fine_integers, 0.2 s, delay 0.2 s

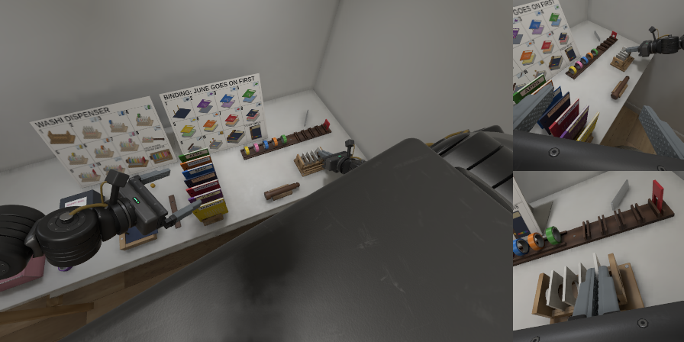R 401 -539 873, 84 -7 -53, -15 -98 -12, 3. L 378 26 1159, 29 -80 -53, -95 -30 -6, 110. Base. Camera 107 -33 1605, 43 -25 -87, -50 -87 0
40075,-53869,87284,-27120,2954,-15027,294,37791,2628,115895,18775,-14317,11026,11000,0,0,0

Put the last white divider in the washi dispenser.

40090,-53530,86846,-28213,2400,-14728,0,37809,2608,115890,18776,-14317,11025,11000,3,-1,2
